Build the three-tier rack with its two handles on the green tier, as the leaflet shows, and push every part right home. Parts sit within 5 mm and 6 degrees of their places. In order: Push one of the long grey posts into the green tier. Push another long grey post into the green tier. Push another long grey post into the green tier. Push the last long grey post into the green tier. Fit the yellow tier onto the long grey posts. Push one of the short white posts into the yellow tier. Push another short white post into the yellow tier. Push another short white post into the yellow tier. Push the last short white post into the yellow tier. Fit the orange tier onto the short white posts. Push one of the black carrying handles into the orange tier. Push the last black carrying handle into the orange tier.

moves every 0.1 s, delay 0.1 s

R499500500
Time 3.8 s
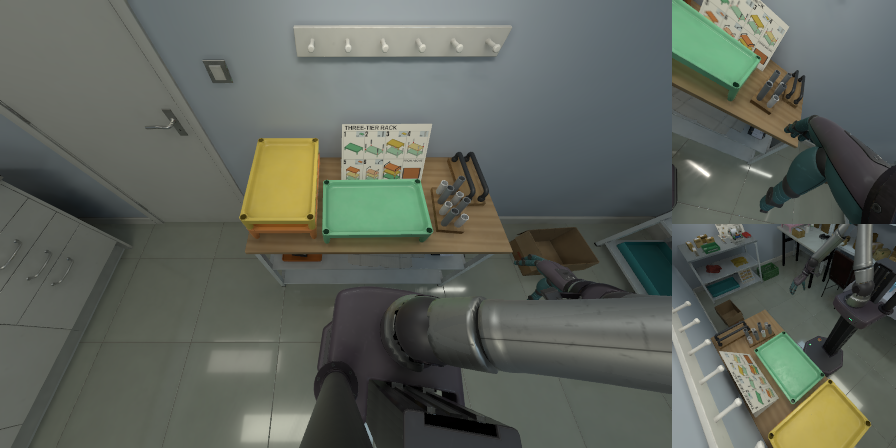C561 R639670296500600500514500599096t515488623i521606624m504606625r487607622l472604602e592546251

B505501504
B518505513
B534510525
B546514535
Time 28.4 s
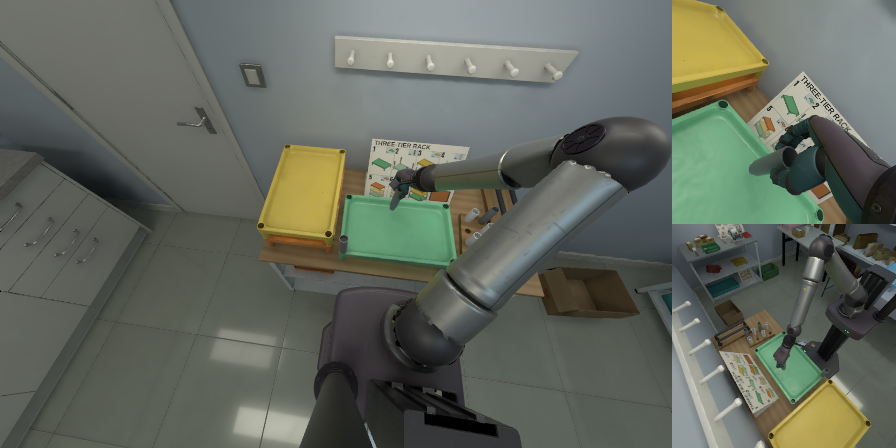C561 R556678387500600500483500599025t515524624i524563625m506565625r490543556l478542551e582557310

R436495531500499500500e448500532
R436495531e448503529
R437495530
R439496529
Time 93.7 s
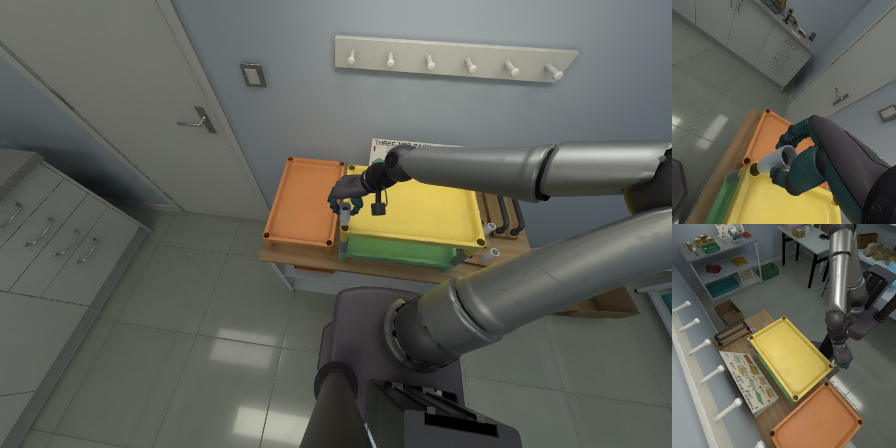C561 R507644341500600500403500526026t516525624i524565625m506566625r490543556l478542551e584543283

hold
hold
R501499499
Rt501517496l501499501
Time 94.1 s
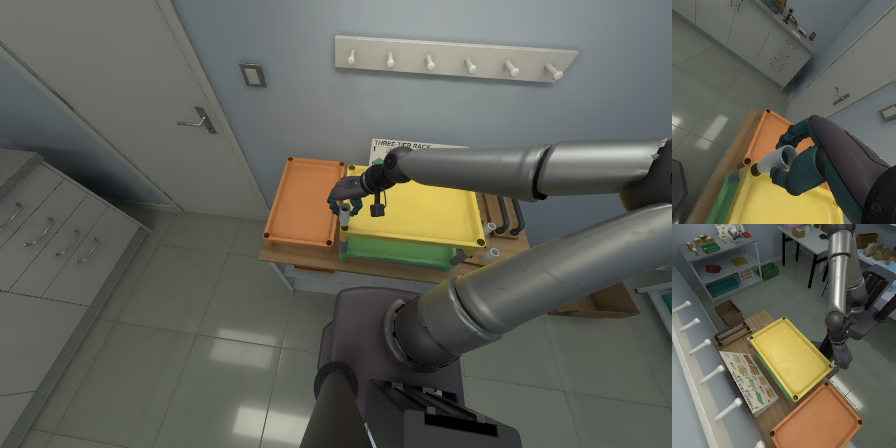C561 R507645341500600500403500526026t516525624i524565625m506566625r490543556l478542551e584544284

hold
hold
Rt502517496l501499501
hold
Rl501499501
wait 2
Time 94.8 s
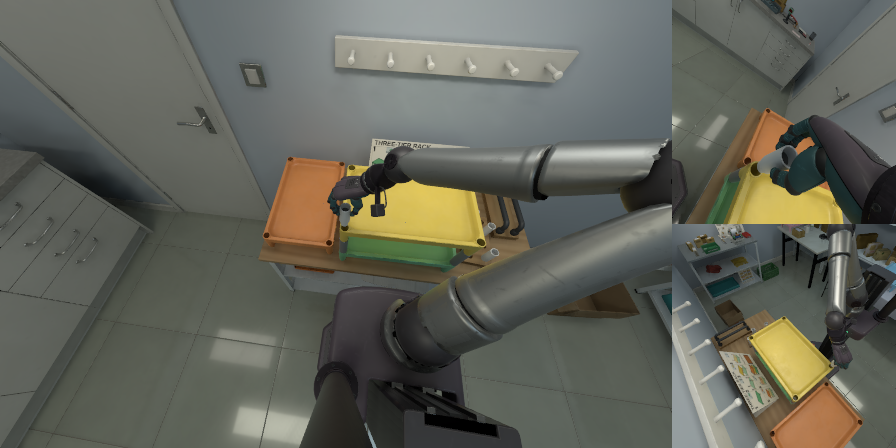C561 R507645341500600500403500526026t516525624i524565625m506566625r490543556l479540552e584543284

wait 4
R501500498
hold
hold
R501500499
hold
hold
R501503499
R502507498
R502511498
R501513498
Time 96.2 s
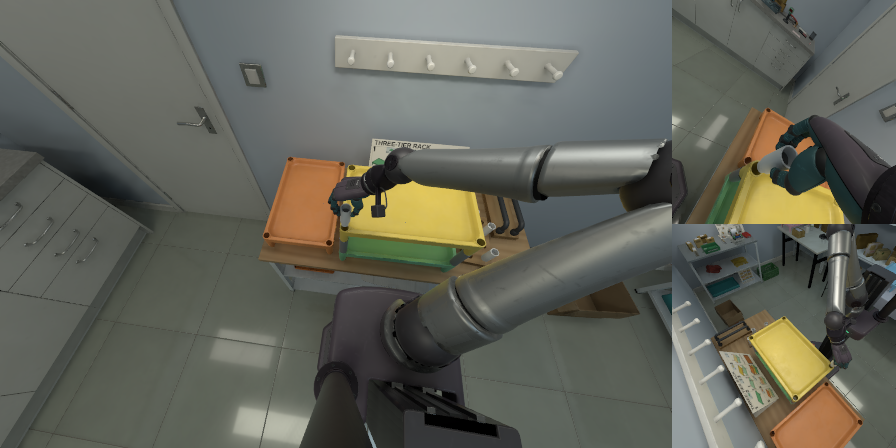C561 R508646341500600500403500526026t516525624i524565625m506566625r490543556l479540552e585544285

R501513499
R500511499
R500511499
R500511499500500500500
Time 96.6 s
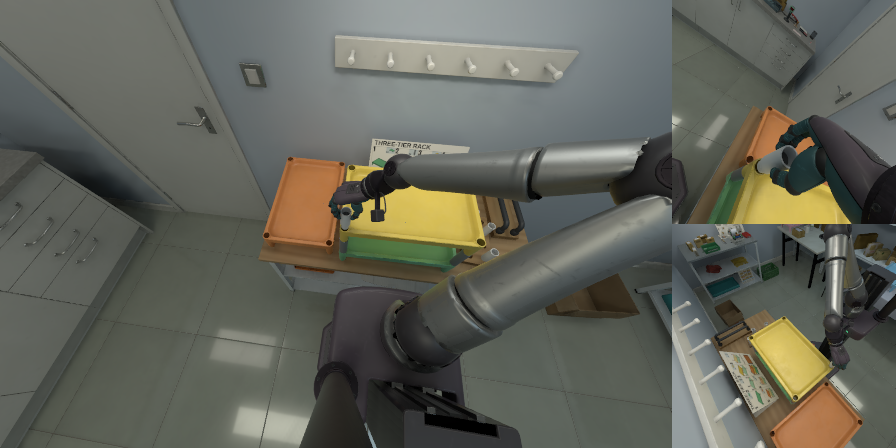C561 R508650341500600500404500526026t516525624i524565625m506566625r490543556l479540552e586546288

R500513498
R501514498
R500514498
R501513499
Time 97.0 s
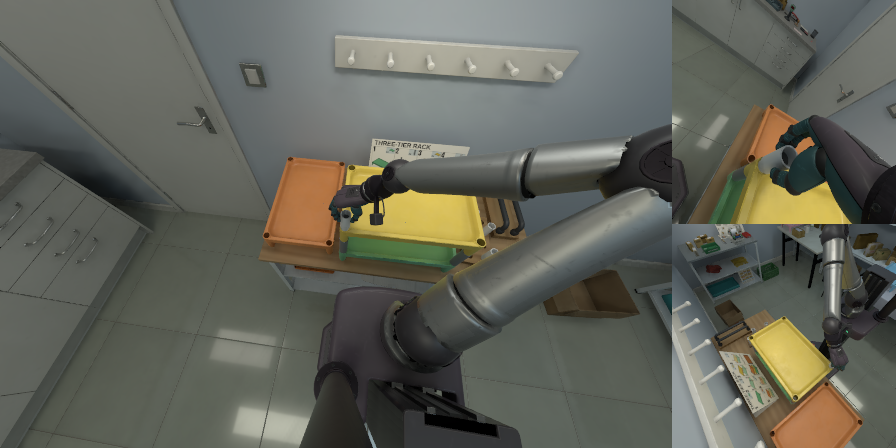C561 R508655341500600500404500526026t516525624i524565625m506566625r490543556l479540552e586548292

R500509499
hold
hold
hold
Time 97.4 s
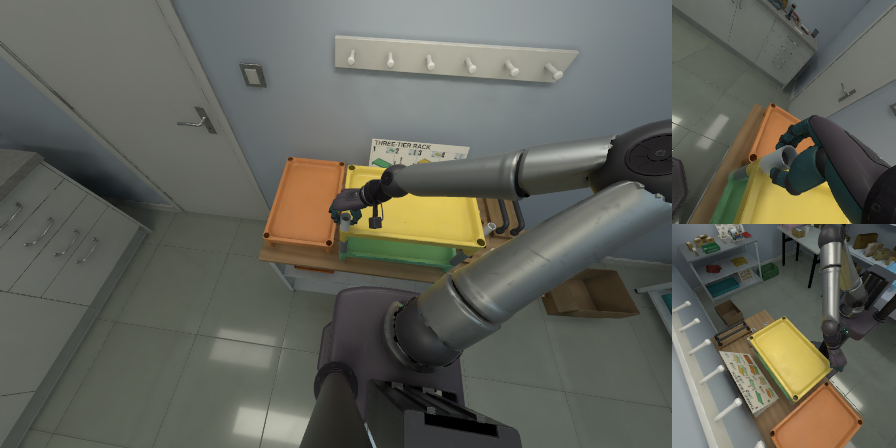C561 R507658341500600500403500526026t516525624i524564625m506565624r490543556l479540552e586549294

Rt501509499i499495499m500496499l500499501
R501500499t501500500i500499500m500499500l500500501
Rt500498500i500502500m500502500l500501500
R501499499t500496500i500504500m500504500l500501500
Rt499490500i500514500m500511500r500499502l500500501
Rt499481499i500523499m500521500r500500504
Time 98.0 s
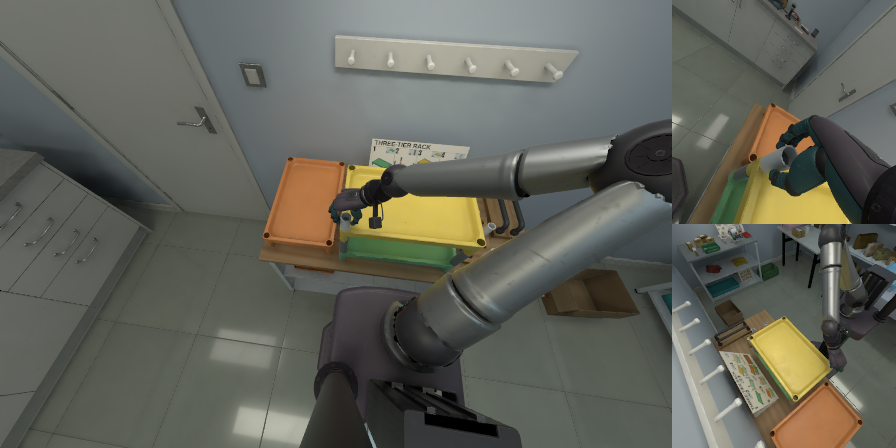C561 R508658341500600500403500526036t516520625i524570626m507570625r490543556l478540553e586549293

Rt499486500i500518500m500517501r500499505l501498503
R500496499m500510500r500497505l501499505
R500485499t500499500r500497504
R501471499r500498503
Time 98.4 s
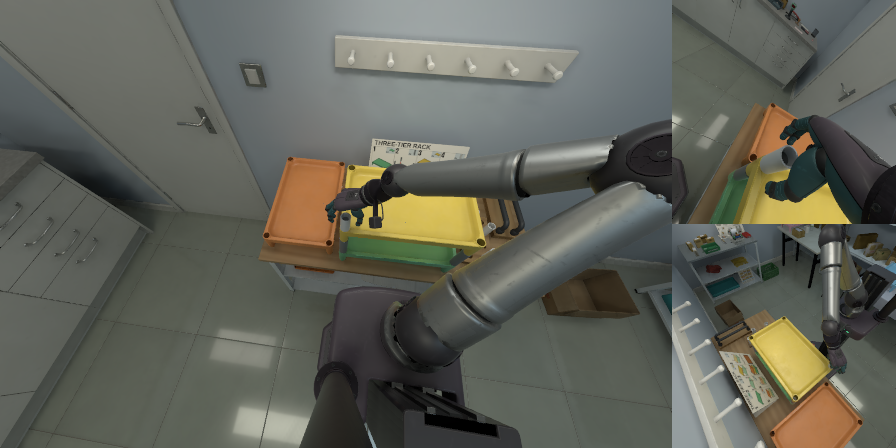C561 R508656341500600500403500526067t515506624i524588626m507587625r490540563l479539558e586548292

R506459500i500499500r500500502
R515456502500501500500r500500502l500500501
R533468508500502500500l500500501
R550483514500503500500r500500502
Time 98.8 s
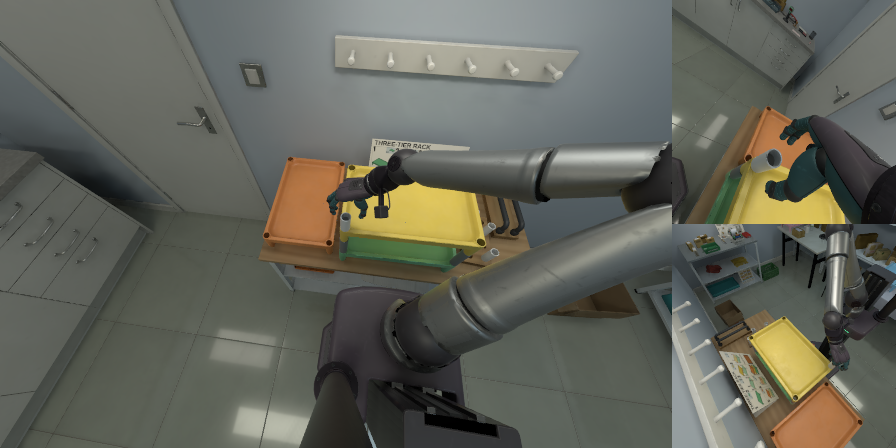C561 R512643342500600500404500527066t515507624i524587626m507587625r490540565l479539559e587544281

R563498518500505500500
R568505520499507500500
R569509520499510500500
R568510520500512500500
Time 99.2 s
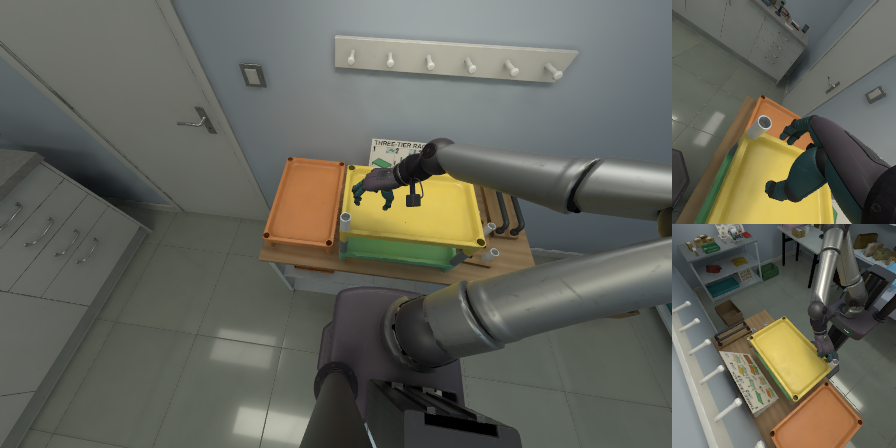C561 R533644349500600499406500534066t515507624i524587626m507587625r490540566l479539559e595548275

R568510519500514500500
R568510519500515499500
R568510519500516499500
R568510519500516499500
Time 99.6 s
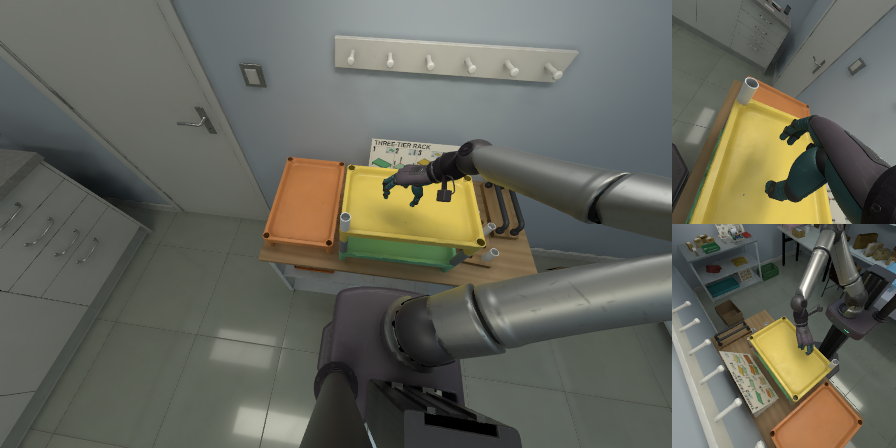C561 R555647355500600499413500549066t515507624i524587626m507587625r490540566l479539559e601553271

R568510520500517499500
R568509520500517500500
R567509520501517500500
R567509519501516499500
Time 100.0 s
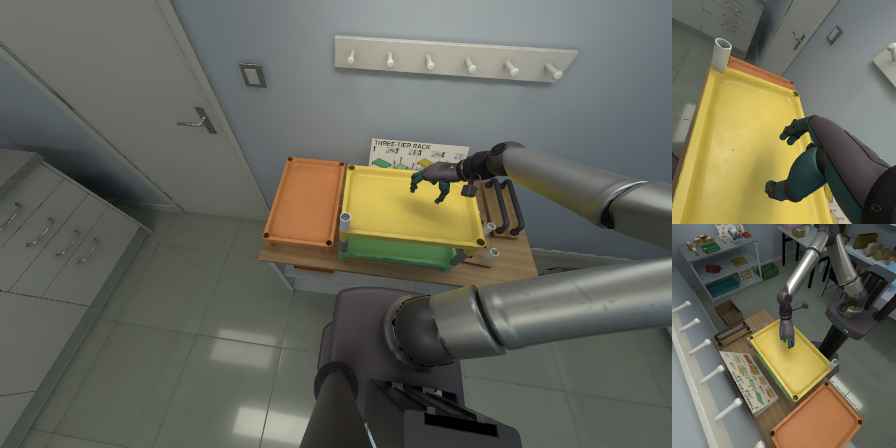C561 R578650362499600499424500565066t515507624i524587626m507587625r490540566l479539559e606557270

R567510519501516499500
R567509519500517499500
R567510520500517500500
R567509520500517499500
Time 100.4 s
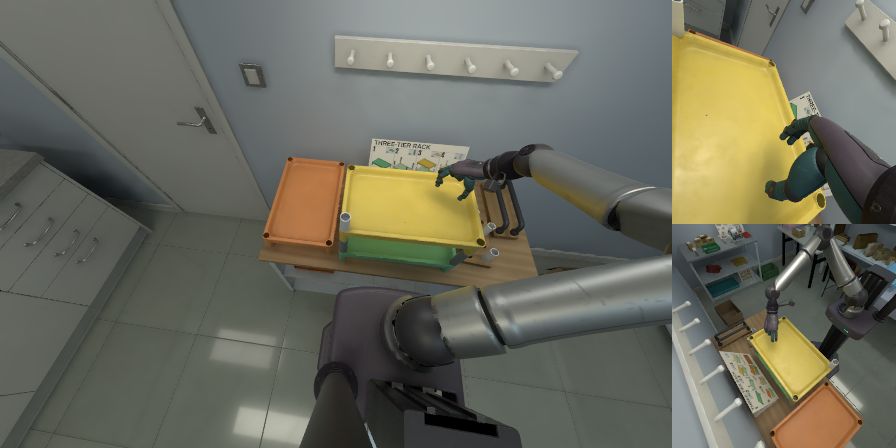C561 R601654369499600500438500578066t515507624i524587626m507587625r490540566l479539559e610563272

R567510520500516499500
R567509519500517499500
R567509519501517499500
R566512519501517499500
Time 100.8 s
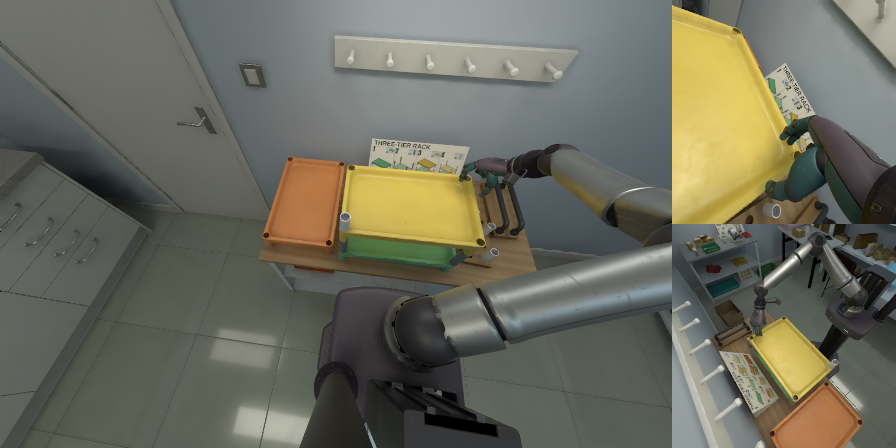C561 R623657376500600499454500589066t515507624i524587626m507587625r490540566l479539559e614570277

R561522518501516499500
R554534516500516500500
R543548513500515500500
R534557510500513499500
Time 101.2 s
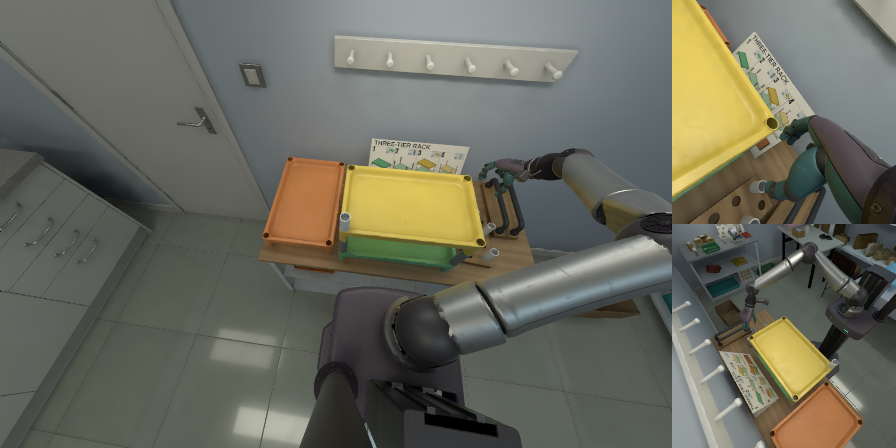C561 R642667382499600500471500596066t515507624i524587626m507587625r490540566l479539559e618581284

R527563508500510499500
R524565507501508499500
R522565506501506499500
R520562505501505499500
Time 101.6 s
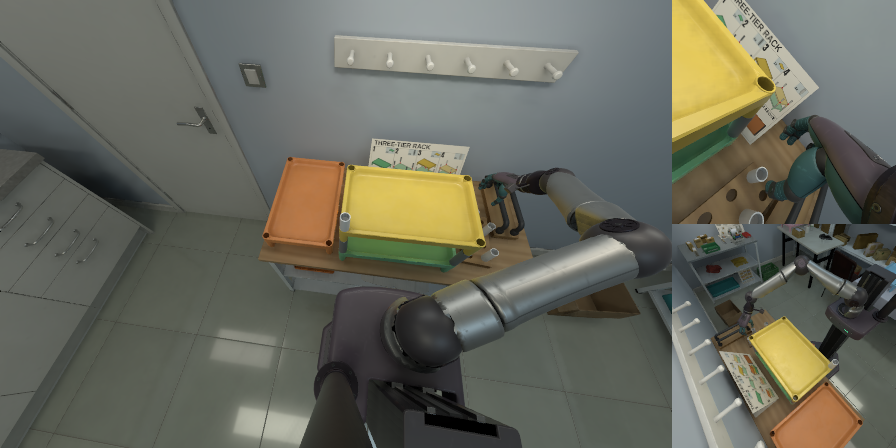C561 R652688384499600500481500598066t515507624i524587626m507587625r490540566l479539559e621596290

R516554504
R511545502
R505535501
R501527500
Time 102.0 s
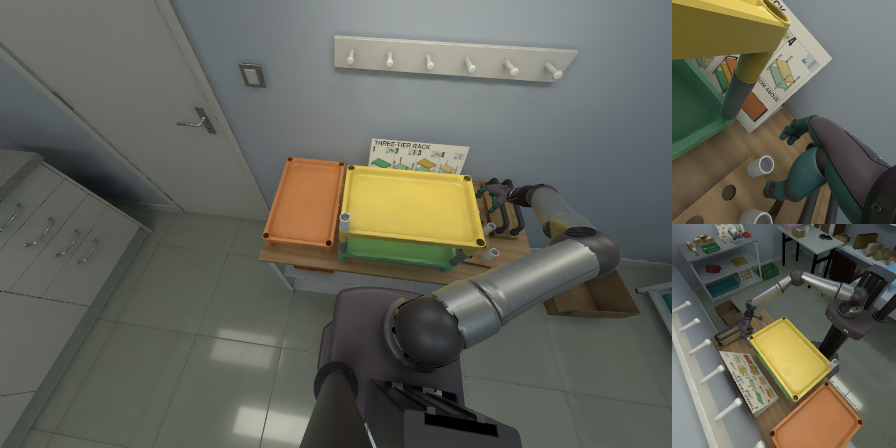C561 R656705386500600500484500599066t515507624i524587626m507587625r490540566l479539559e622611294

R500516500
R499508499
hold
hold
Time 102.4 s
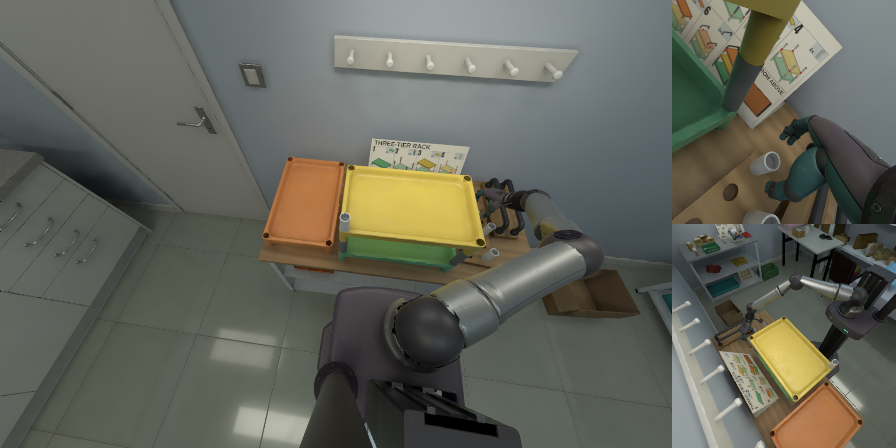C561 R656710386500600500484500599066t515507624i524587626m507587625r490540566l479539559e622615295

R499499499
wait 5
R497498500
hold
hold
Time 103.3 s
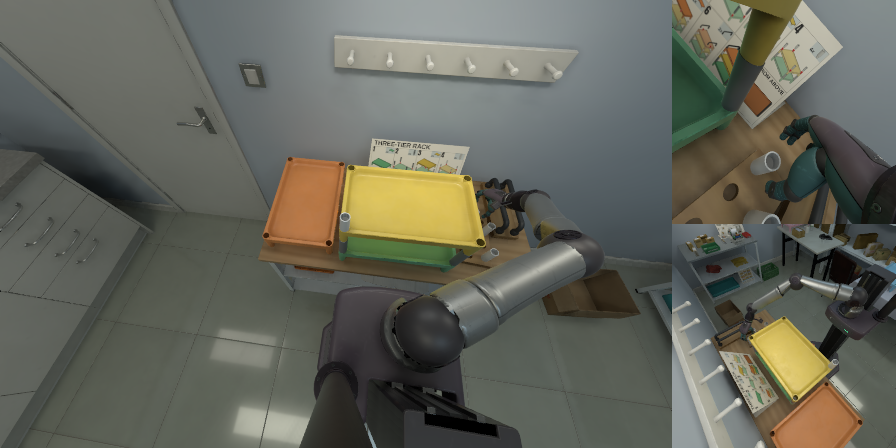C561 R656710386500600500484500599066t515507624i524587626m507587625r490540566l479539559e622614295

hold
hold
R499508500t500506500i500496500m500495500
R499517500
R499527501i500496500m500495500
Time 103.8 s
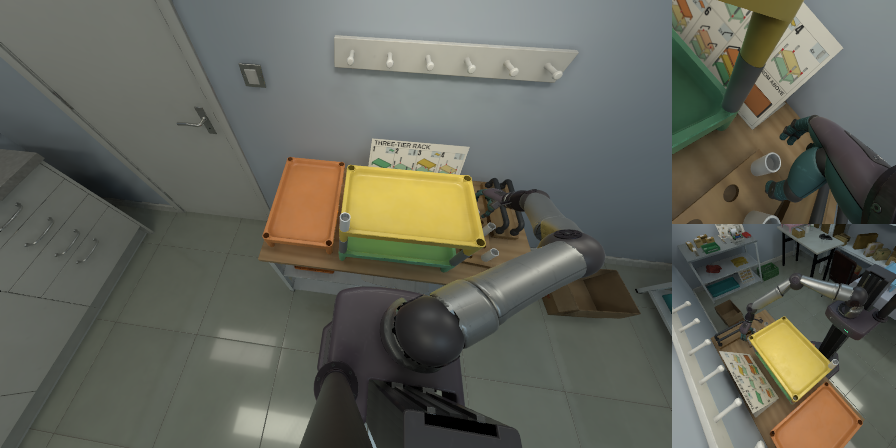C561 R656711386500600500484500599061t515509624i524585626m507585625r490540566l479539559e621616296

R499529500t500505500i500495500m500495500
R499526500i500495500m500495500
R499521499t500504500i500495500m500495500
R499512499t499504500i500495500m500495500
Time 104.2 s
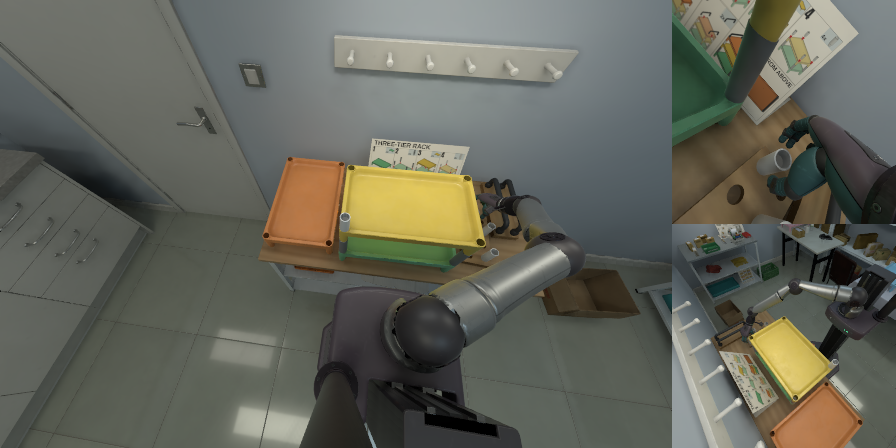C561 R656720386500600500484500599050t516515624i524579626m506578625r490540566l479539559e620624298

Ri500495500m500495500
Rt500504500i500494500m500495500
Rt500504500i500494500m500495500
Rt500504500i500494500m500495500
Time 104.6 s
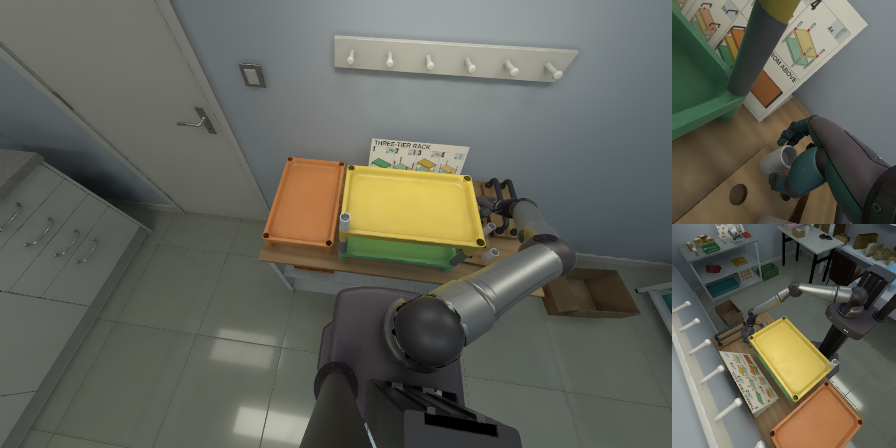C561 R656722386500600500484500599039t515519624i524573626m506572625r490540566l479539559e620626298

Rt500504500i500494500m500495500
Rt500504500i500494500m500495500
Rt500504500i500494500m500495500
Rt500499500i500494500m499500500
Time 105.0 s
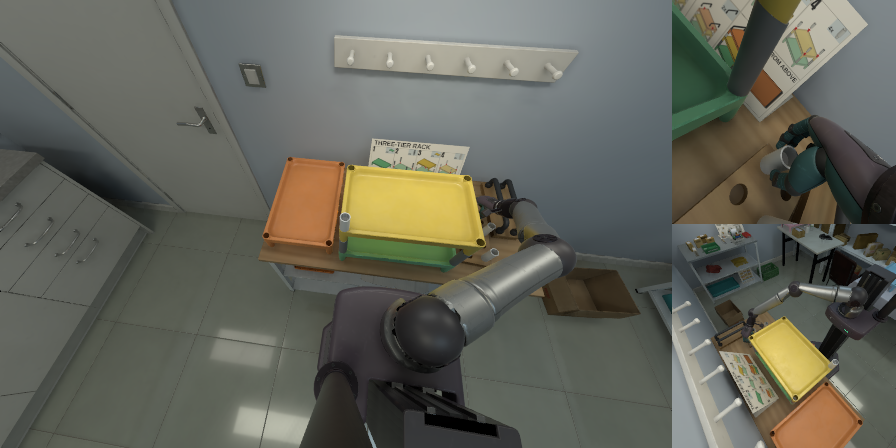C561 R656722386500600500484500599029t515523624i524566626m506567625r490540566l479539559e620626298

R499497499t500503499i499498499m500499499
R499485499t501510498i499496498m500496498r500501498l500500499
R499471499t502518496i499494498m500493498r500500497l501500497
R497455500t501513498i499494499m500495499
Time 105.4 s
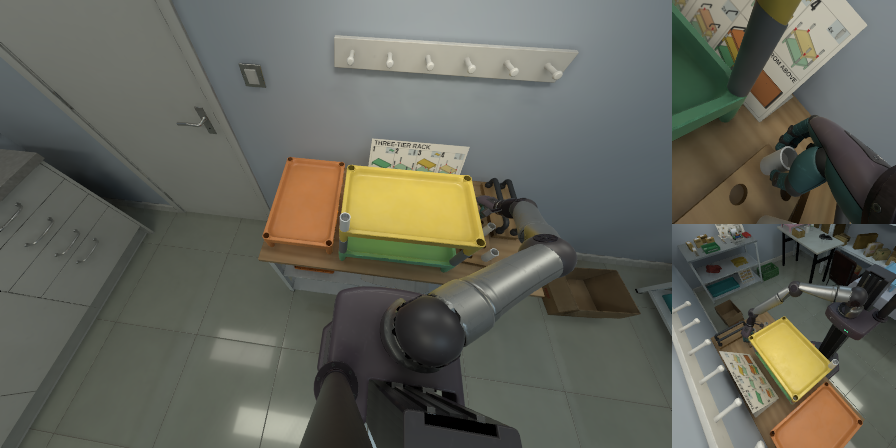C561 R656721386500600500484500599027t515523624i524564625m506566625r490540565l479539559e620622297

R494446500r500500497
R490439500i499493498m500494498r500500497l501500497
R486435501500499500500
R482432502499498500500t501512497r500500497
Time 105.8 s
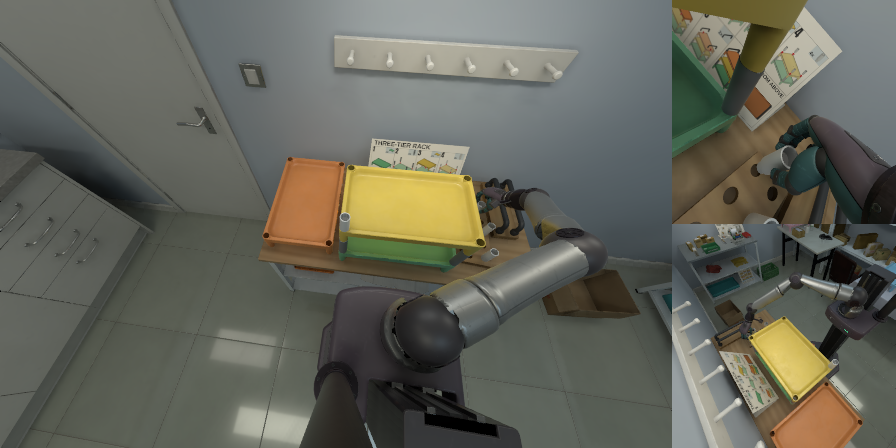C561 R654703387500600500484500599026t515524624i524564626m506566625r491540562l479539555e621606294

R479431502499497500500t501513497r500500497l500500498
R478431502500496500500t501514497m499494498
R477431502500495501500r499501498l500501498e489455489
R477431502500495501500r499501498e488459490
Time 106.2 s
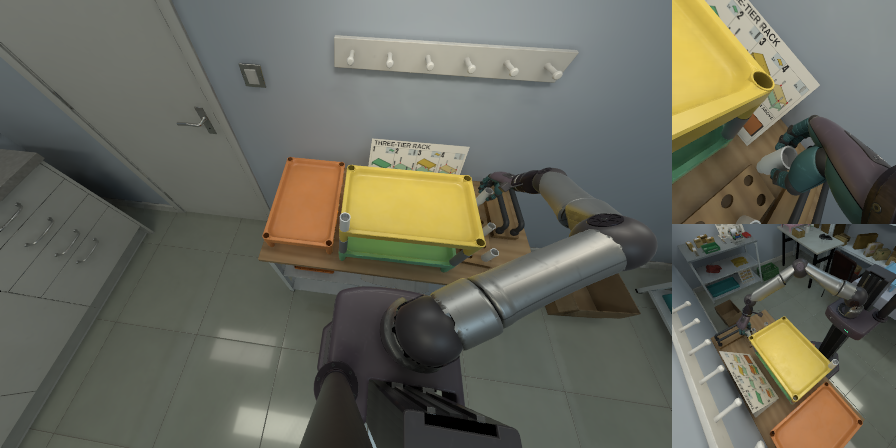C561 R648681388501600500480500598026t515524624i524564626m506566625r491540559l479539553e618588291

R476431502500494501500i498493498m500493498l500501499
R475432502500494500500t502515496m500493497r500501499l500501499
R472434503500493500500
R462442504500493500500i499492497r500501499l500501499
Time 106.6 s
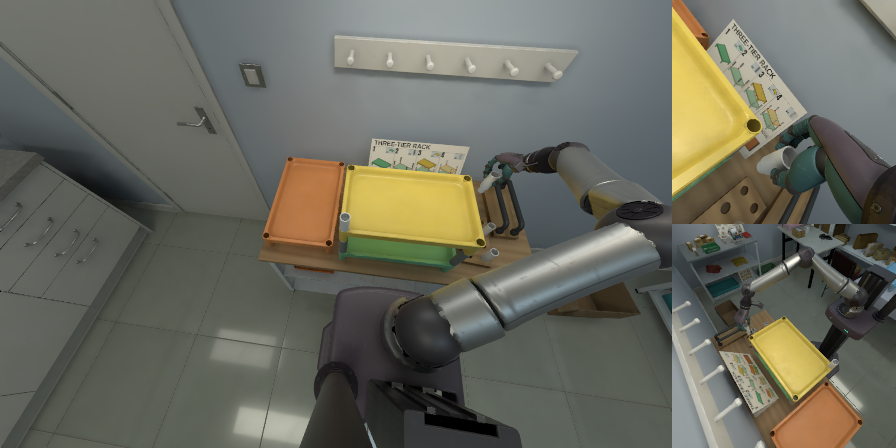C561 R641658389500600500474500597026t515524624i524564626m506565625r490541557l479540551e613575288

R451453506500492500500m500493497r500501499
R439469508500493500500t501516496l500501500
R433482509500493500500i499492498r500502499
R429491509500493501500t501517496
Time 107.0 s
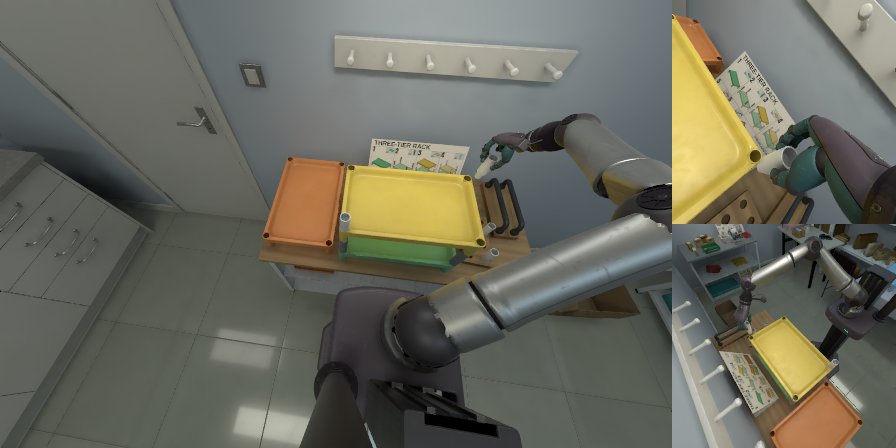C561 R625644391501600500466500594026t515524624i524564625m506565625r490542556l478542551e606565287

R429494509500493501500
R429495509500493500500
R428496509500493500500
R428496509500493500500
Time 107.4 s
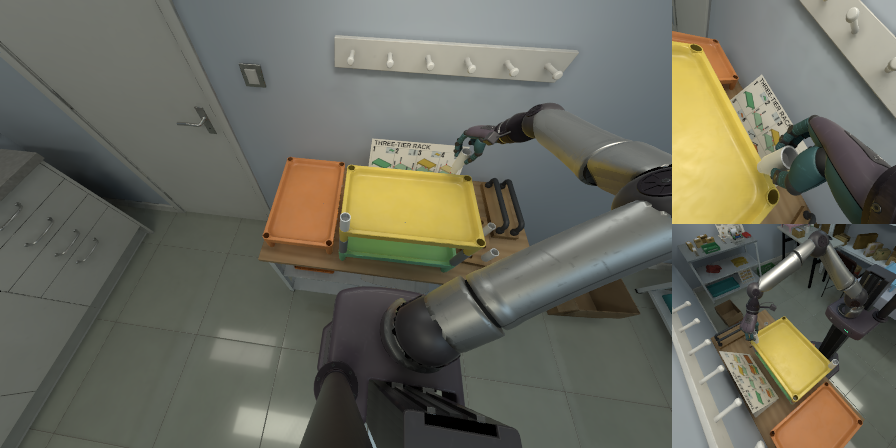C561 R602642395500600500459500591026t515525624i524564625m506566625r490543556l478542551e600558290

R428496509500494500500
R429495509500494500500
R429495509500494500500
R429495508500493501500
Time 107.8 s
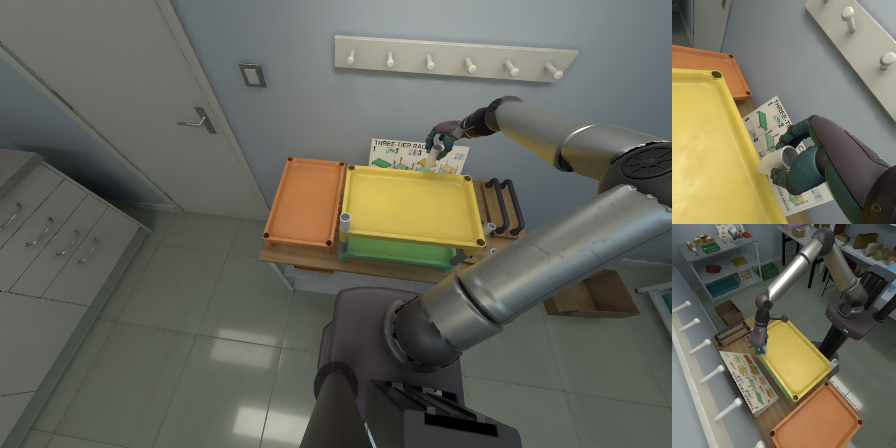C561 R578640398500600500452500588026t515525624i524564625m506566625r490543556l478542551e592554295

R429495508500493501500e478494519
R429496509500494500500e476495520
R429495509500495500500
R429496509501496500500
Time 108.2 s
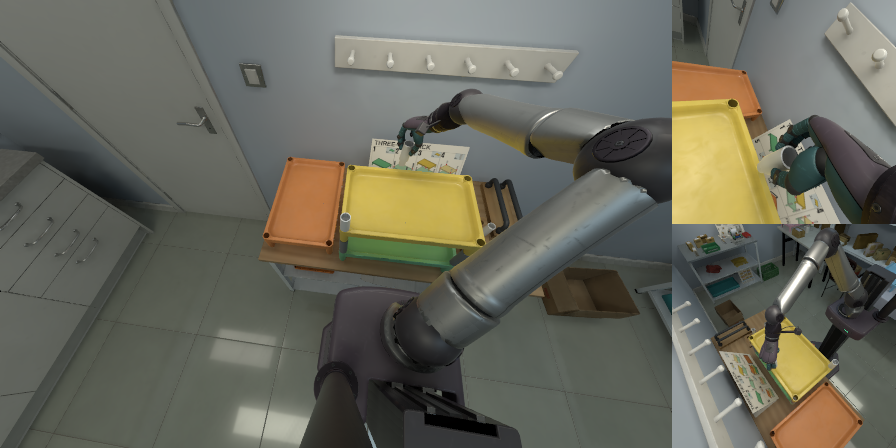C561 R555639401500600500446500584026t515525624i524564625m506566625r490543556l478542551e584552301

R429495509501496500500
R430496508
R432496508500498500500
R442503507
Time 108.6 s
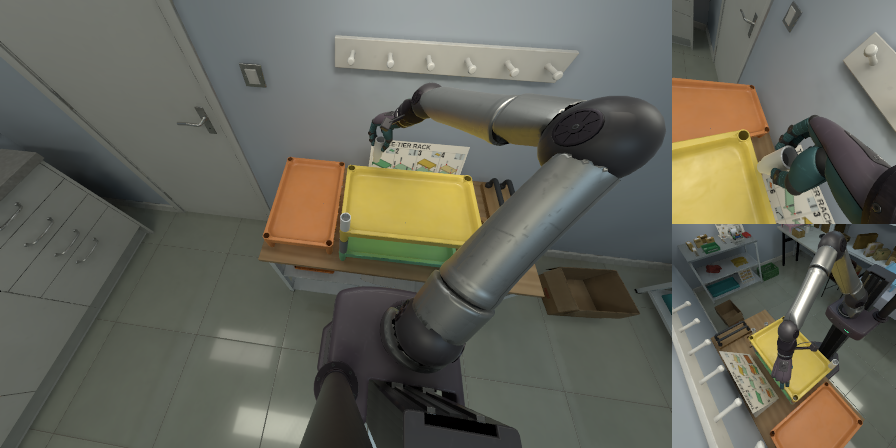C561 R531638405500600500442500582026t515525624i524564625m506566625r490543556l478542551e573550308

R454510505
R471517503
R485519501
R495515499
